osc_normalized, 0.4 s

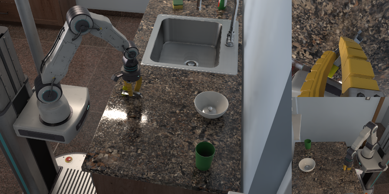R 375 193 23, 0 0 -100, 86 -51 0, 17. Camera 710 -963 1132, -16 70 -69, 98 20 -2

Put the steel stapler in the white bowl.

[0.291, -0.041, 0.222, 0.043, -0.077, -0.155, 1.00]
